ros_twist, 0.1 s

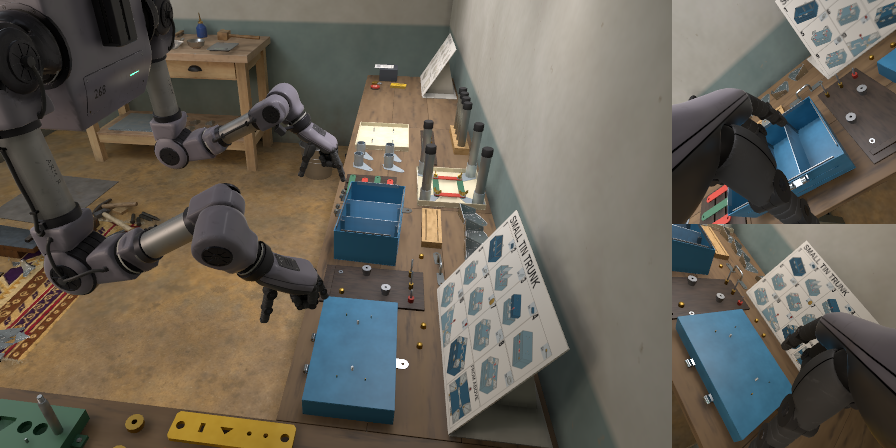R 457 -222 1044, 4 2 -100, 87 50 5, 71, tips 15 -12 123, 26 105 124, 5 44 74, -11 40 66, -27 38 60. L 423 291 1048, 0 0 -100, -100 0 0, 71, tips 15 12 123, 26 -104 124, 5 -44 75, -11 -40 66, -27 -37 60. Base. Camera 609 -819 1623, -11 83 -55, 99 14 0

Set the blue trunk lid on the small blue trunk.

right_twist: {linear: {x: 0.000, y: 0.000, z: 0.000}, angular: {x: 0.00, y: 0.00, z: 0.00}}
right_gripper: {position: 0.071}
right_thumb: {thumb_x: 0.000, thumb_y: 0.000, thumb_z: 0.000}
right_index: {index_x: 0.000, index_y: 0.000, index_z: 0.000}
right_middle: {middle_x: 0.000, middle_y: 0.000, middle_z: 0.000}
right_ring: {ring_x: 0.000, ring_y: 0.000, ring_z: 0.000}
right_little: {little_x: 0.000, little_y: 0.000, little_z: 0.000}
left_twist: {linear: {x: 0.000, y: 0.000, z: 0.000}, angular: {x: 0.00, y: 0.00, z: 0.00}}
left_gripper: {position: 0.072}
left_thumb: {thumb_x: 0.000, thumb_y: 0.000, thumb_z: 0.000}
left_index: {index_x: 0.000, index_y: 0.000, index_z: 0.000}
left_middle: {middle_x: 0.000, middle_y: 0.000, middle_z: 0.000}
left_ring: {ring_x: 0.000, ring_y: 0.000, ring_z: 0.000}
left_little: {little_x: 0.000, little_y: 0.000, little_z: 0.000}
cmd_vel: {linear: {x: -0.044, y: -0.179}, angular: {z: 0.00}}
